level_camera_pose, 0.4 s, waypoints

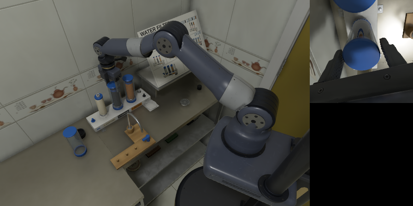R -234 647 771, 0 100 1, 78 1 -62, 67. Base. Camera 1614, -2 71 71, 100 3 0
R441662443500600501578501438067 B500500500

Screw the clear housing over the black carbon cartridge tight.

R441662443499600501570501429052
